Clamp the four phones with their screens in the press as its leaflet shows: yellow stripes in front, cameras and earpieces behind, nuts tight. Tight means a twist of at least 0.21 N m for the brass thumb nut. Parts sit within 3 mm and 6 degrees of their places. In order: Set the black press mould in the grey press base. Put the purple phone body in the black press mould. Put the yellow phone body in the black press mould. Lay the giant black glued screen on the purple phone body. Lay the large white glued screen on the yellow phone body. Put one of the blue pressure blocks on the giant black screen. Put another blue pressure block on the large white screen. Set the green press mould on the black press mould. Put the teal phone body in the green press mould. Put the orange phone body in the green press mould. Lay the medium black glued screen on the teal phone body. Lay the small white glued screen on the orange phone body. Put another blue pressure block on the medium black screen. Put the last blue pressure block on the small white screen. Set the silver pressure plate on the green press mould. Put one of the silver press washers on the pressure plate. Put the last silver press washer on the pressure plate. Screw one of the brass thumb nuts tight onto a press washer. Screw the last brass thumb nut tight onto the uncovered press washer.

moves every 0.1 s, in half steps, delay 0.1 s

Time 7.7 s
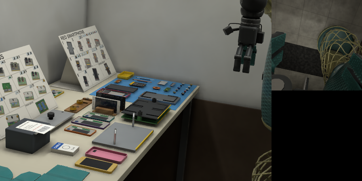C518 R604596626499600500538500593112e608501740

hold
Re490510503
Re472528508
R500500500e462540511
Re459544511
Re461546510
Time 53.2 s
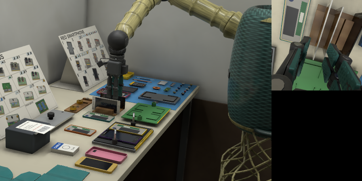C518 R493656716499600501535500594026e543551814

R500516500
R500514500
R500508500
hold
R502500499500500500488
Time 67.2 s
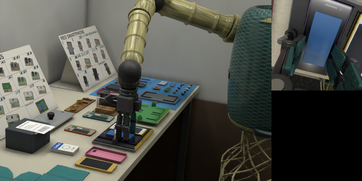C518 R507668641499600501535500594054e526557746

hold
hold
R498472501
R498446507500500500507
R497442527
R498456549500498500500
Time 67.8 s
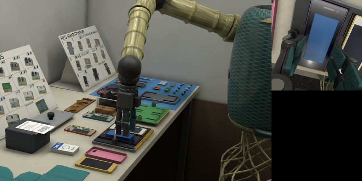C518 R506662641499600501535500594059e527554748

R490468577e510470573
R487476598500498497500e513472589
R486482607500496497500e514480596
R486486607500496500500e516486599
R486494607
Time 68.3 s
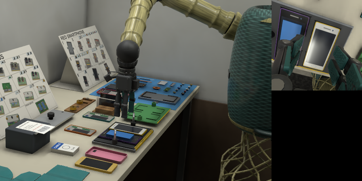C518 R504654663499600500533500595060e530546769

R487498608502498499500
R487500608502498499500
R486500607500496500500
R486500607
R486500607503498500500
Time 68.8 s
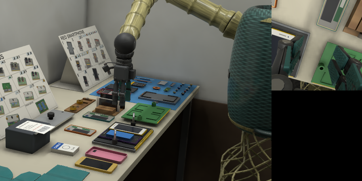C518 R500653693499600500530501595060e537545796

R486498607503498500500
R486498607502498499500
R487500608502496499500
R486500607
R486500607500498500500
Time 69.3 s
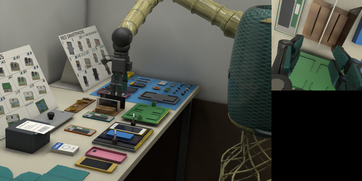C518 R497653724499600500527500596060e548547821

R486502604500498500500
R489514591501498502500
R490528574503498500500
R493540548
R495546528
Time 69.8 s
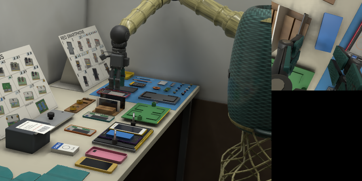C518 R493656750499600500525500597060e559551839

R498530513
hold
hold
hold
hold
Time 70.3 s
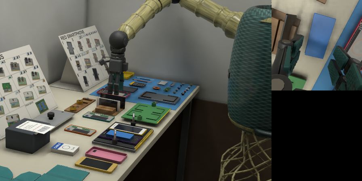C518 R493662754500600501525499597060e559555840

hold
R500514500500496500494
R500528500500494500500
R500530500500496500500
R500524500498498501500
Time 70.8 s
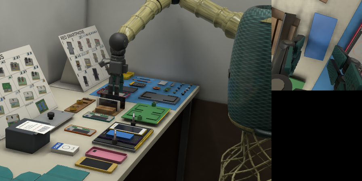C518 R493665754500600501523499597054e559556840

R502518499498498501500
R502514499
hold
R500504500
R502500499500500500484
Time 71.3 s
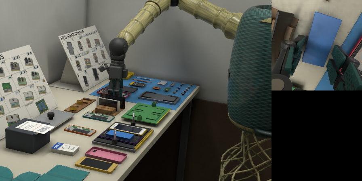C518 R493670754499600500521500598054e558559840

hold
hold
hold
hold
R500500500500500500493
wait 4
R502472493
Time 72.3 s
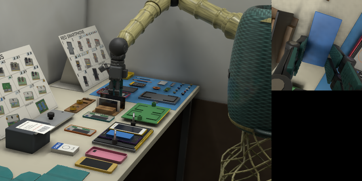C518 R493670754499600500521500598045e558559840

R503442485
R508422469
R511420451502502499500
R514440427502504499500
R521466408500504500500
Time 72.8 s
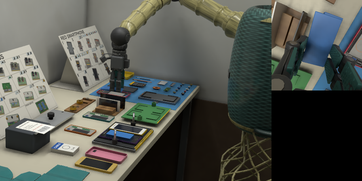C518 R494655748499600500522500598045e559550837

R525482397500504500500
R524488395500504500500
R524492393499504498500
R525494394499504498500
R524494395498506501500
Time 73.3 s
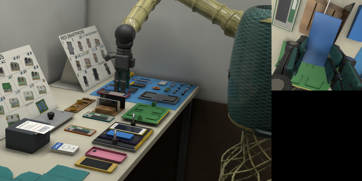C518 R501649720500600501526499597045e548544819

R524492395
R525492394500504500500
R525492394499504498500
R524492395499504498500
R525494397498504501500e479488408
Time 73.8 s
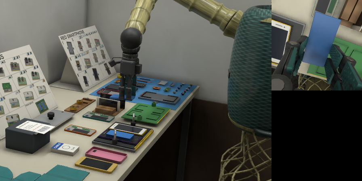C518 R507648691500600501530499595045e539541795

R525498400498504501500
R522508405498504501500
R517536428
R511562451500502500500
R508566472
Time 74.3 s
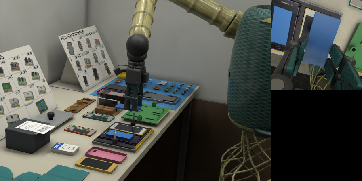C518 R513650665499600501534499594045e533541771

R504554486
R502530496
R502510499
hold
hold
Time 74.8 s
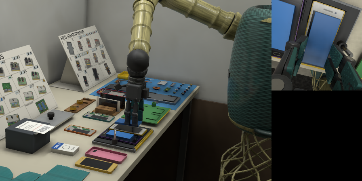C518 R514662661499600501534499594045e529548765

R498510501
R498522501
R497524500
R499518498
R500514500
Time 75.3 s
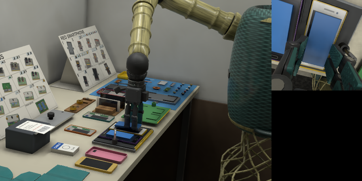C518 R514666661499600501534499594045e529550764

R501510502498500501510
R501510502499500498508
R500506500
hold
hold
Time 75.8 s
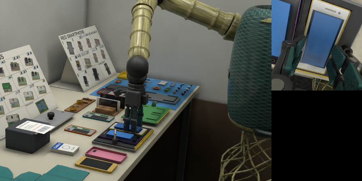C518 R513669661499600500534500594053e528551764

hold
hold
R500476500
R501450502500500500487e513468510
R504428507e518456518
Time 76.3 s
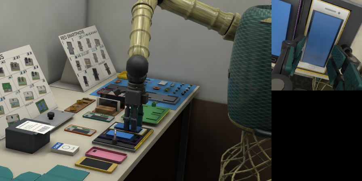C518 R513666661499600500534500594053e528550764

R507422515e520456530
R512438532e521462543
R519466550e520472551
R524490569
R529508583
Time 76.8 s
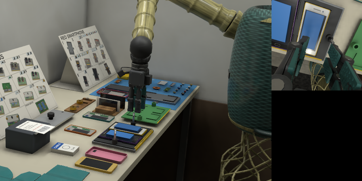C518 R516650668499600500534500594040e534539774

R532522586
R529528580502502499500
R524526559
R517522538
R508514519
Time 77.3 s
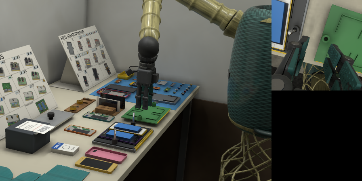C518 R524655689499600500535500594040e539538792

R502506509
hold
hold
hold
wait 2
R493520504500500500488
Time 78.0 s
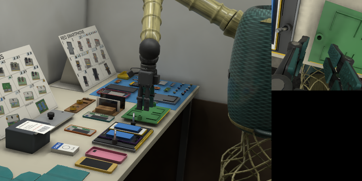C518 R525657692499600500535500594040e539539794

R482540507
R477546507
R480540507
R491532505
R497522500
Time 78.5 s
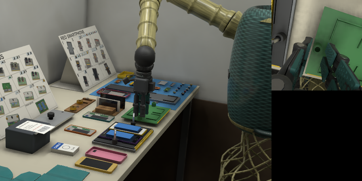C518 R521666693500600501535500594028e536545794

R499510498
hold
hold
R501500502500498500472
R500500500
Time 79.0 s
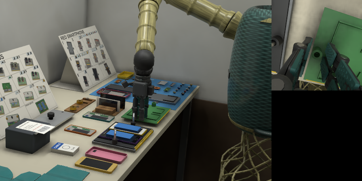C518 R521669693499600500535500594028e535547793

R502500499500500500500
hold
hold
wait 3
R496476493
R491450484
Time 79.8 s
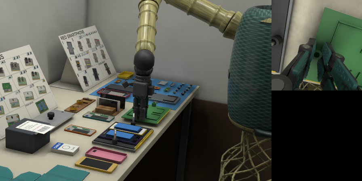C518 R521669693499600501534500594015e535547793

R485432468
R478426450
R470434434
R465448425
R462472419e484498426
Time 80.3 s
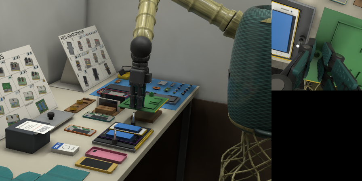C518 R516652683499600500535500594015e536540787

R460492413e479510418
R457504410e477522415
R459508409e478526413
R460508410e481530413
R460506416e485530418
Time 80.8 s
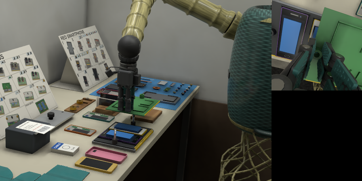C518 R504650659500600501535499594015e531544765

R470506434498498501500e491524437
R479504454
R489502478
R495500491
hold
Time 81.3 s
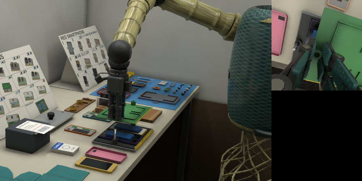C518 R497651643499600500534500594015e528550750

R500498500503500500500
hold
hold
hold
R502500480
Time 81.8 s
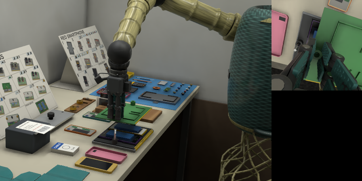C518 R497651642499600500534500594015e528550750

R503502458502502499500
R506502445
R504502449
R502502469
R501504486
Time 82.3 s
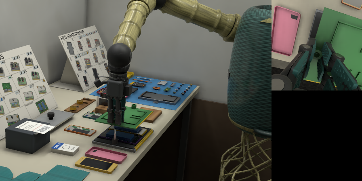C518 R497652633500600501534499594015e528553740

R500506494
R502508499
R500510500
R501512502
R501508502502500499500
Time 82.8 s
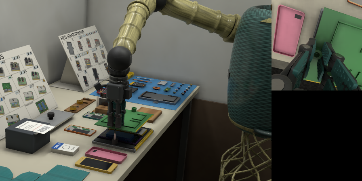C518 R497654630499600501534500594015e528555738

R500502500
hold
hold
R500508500
R500516500
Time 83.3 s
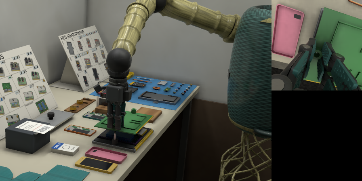C518 R497655630500600501534499594015e528555738

R500518500
R501516502
R503510500
hold
hold
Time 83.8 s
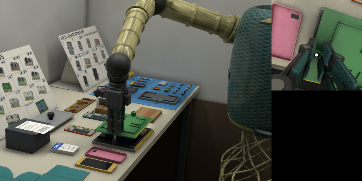C518 R497660630500600502534498594015e527558737

hold
hold
hold
R500510500
R500520500
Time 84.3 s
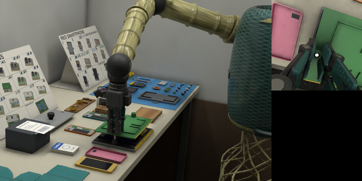C518 R497660630500600501534499594015e527558737

R500520500e500504494
R500516500
hold
hold
hold
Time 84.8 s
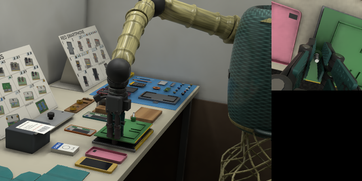C518 R497665630500600501534499594015e527560736

R500500500500500500513
hold
hold
hold
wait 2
R501476502
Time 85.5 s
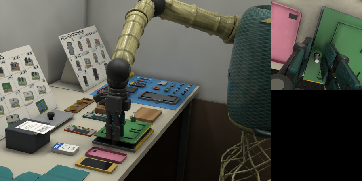C518 R497665630500600501534499594028e527560736

R501450504500500500539
R497436515
R495440531
R490462550
R489490570500500500500e501480562
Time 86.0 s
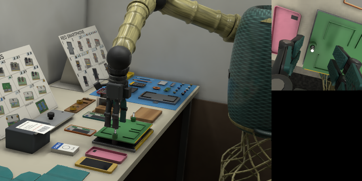C518 R497652634499600501534500594067e528553741

R483508585e500488571
R484518592e500496577
R486524594
R483524594
R483524591
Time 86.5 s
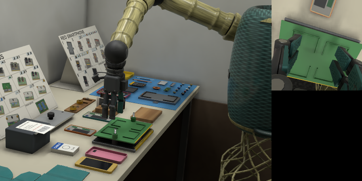C518 R493654657499600500534500594067e528550762

R484524592
R486522594
R484522592500502500500e513502571
R483526591
R486526585
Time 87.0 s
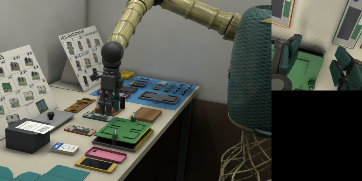C518 R489661683499600500535500594067e530552783

R489522567
R492516543
R495508522
R498504510
hold
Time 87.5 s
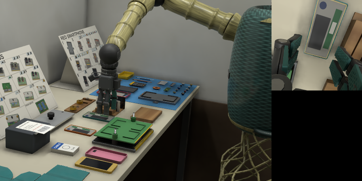C518 R486666699500600500535500594067e533555795

hold
R500498500
hold
R500500500
hold
hold
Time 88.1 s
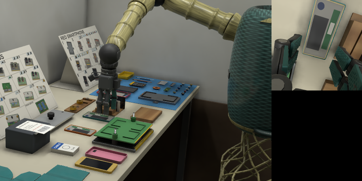C518 R486667699500600500535500594067e533555795

hold
R500514500
R500528500
R500530500
R500524500501498502500
R502520499
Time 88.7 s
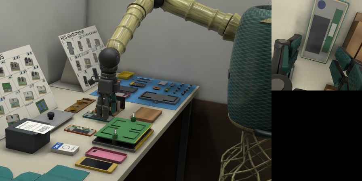C518 R486671699500600500535500594067e532557795

R502516499500500500500
hold
hold
R500500500500500500486
hold
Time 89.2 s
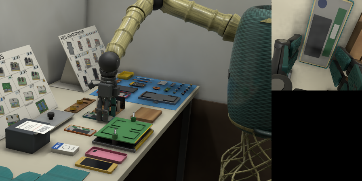C518 R486675699499600501535500594067e531559794

hold
hold
hold
hold
R505472493500500500504
R508444482
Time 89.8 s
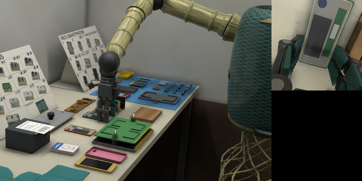C518 R486674699500600501535499594060e531559794

R516428460
R526430438
R535454418
R538478407e489480425
R540494400
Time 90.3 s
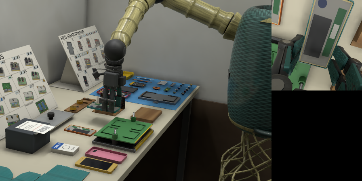C518 R492659684499600501535499594060e532550786

R540500400
R542504401
R542502401
R543502400
R540502405
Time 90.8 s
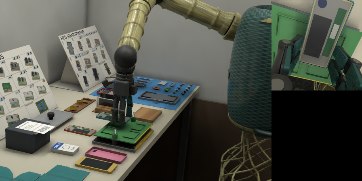C518 R503659656499600501535499594060e529550763

R533502425e501500431
R521500448
R512498471
R507500489
hold
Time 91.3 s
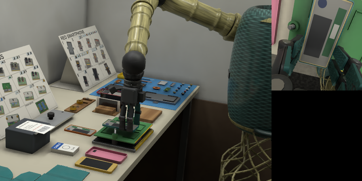C518 R510659640499600501535500594060e528550747

hold
hold
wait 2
R500510500
R499520498500498500500
R499520498
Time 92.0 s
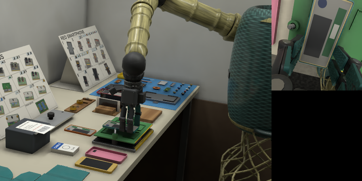C518 R510661640499600501534500594060e528551746

R499514498
R500512500
R500510500500500500510
R500506500500500500505
hold
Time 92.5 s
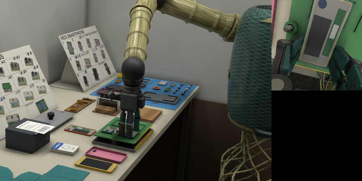C518 R510665640500600501534500594069e527554745

hold
hold
hold
R500472500
R497444503
R481436511
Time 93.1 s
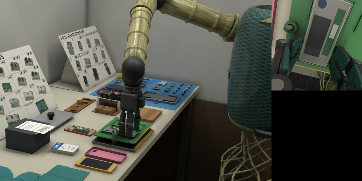C518 R510663640499600501534500594065e528553746

R462450520
R440482528502502499500e498502523
R422514538e493518522
R413530543500502500500
R410534546
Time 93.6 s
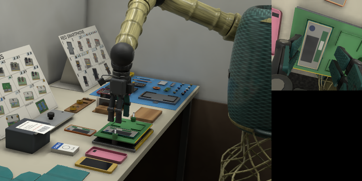C518 R499653645500600501535499594065e528551752

R410538546500502503500
R416538543500502503500
R434534533500502500500
R456528522
R478516511
